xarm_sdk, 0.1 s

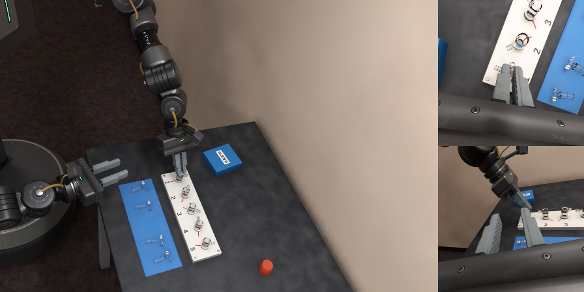R 618 -134 151, 50 86 -9, 87 -50 0, 30. L 740 9 65, 37 -27 -89, -58 -81 1, 7. Camera 936 -696 1041, -10 65 -75, 90 38 21
right.set_servo_cartesian([618.5, -134.3, 151.5, -180.0, -84.9, 60.1])
right.set_gripper_position(233)
left.set_servo_cartesian([740.3, 8.9, 64.7, 179.6, -27.1, -35.3])
left.set_gripper_position(58)

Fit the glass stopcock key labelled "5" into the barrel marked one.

right.set_servo_cartesian([618.2, -134.2, 151.3, -179.8, -84.9, 60.0])
left.set_servo_cartesian([740.6, 8.7, 64.5, 179.6, -27.0, -35.3])
left.set_gripper_position(184)
